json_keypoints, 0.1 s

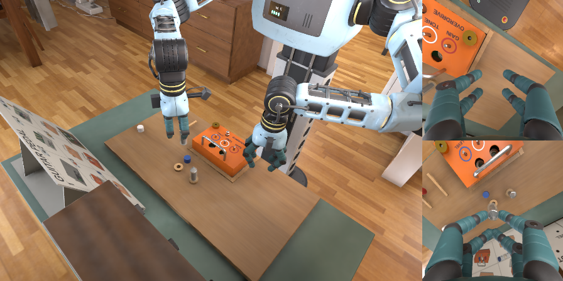R 538 -40 169, -1 2 -100, 55 83 1, 14, tips 18 -14 130, 19 16 130, -19 4 131, -19 -6 130. L 405 161 110, -2 -1 -100, -50 87 0, 34, tips 19 25 131, 19 -25 131, -19 -25 131, -19 25 131. Base. Camera 875 367 665, -54 -46 -71, -68 73 5
{"right": {"points": [538.3, -42.6, 288.9, 528.2, -54.5, 168.7, 547.0, -26.0, 169.1], "thumb": [18.4, -14.3, 129.7], "index": [18.6, 16.1, 130.2], "middle": [-18.6, 4.0, 130.6], "ring": [-18.6, -5.8, 130.1]}, "left": {"points": [406.8, 162.0, 229.7, 391.2, 184.0, 109.8, 418.0, 137.6, 109.7], "thumb": [18.9, 24.7, 131.3], "index": [18.6, -25.1, 130.8], "middle": [-18.6, -25.4, 131.0], "ring": [-18.6, 25.1, 130.5]}, "base": [0.0, 0.0, 0.000]}

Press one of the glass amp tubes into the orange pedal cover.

{"right": {"points": [483.6, -21.1, 296.3, 479.3, -27.0, 176.1, 483.6, -7.4, 176.6], "thumb": [18.4, 3.5, 121.3], "index": [18.6, -12.1, 115.3], "middle": [-18.6, -24.2, 111.1], "ring": [-18.6, 21.2, 111.9]}, "left": {"points": [406.5, 161.9, 229.9, 391.1, 183.9, 109.9, 417.7, 137.7, 109.9], "thumb": [18.9, 24.9, 131.3], "index": [18.6, -24.9, 130.8], "middle": [-18.6, -25.8, 131.0], "ring": [-18.6, 25.2, 130.5]}, "base": [-0.1, 0.2, 0.000]}
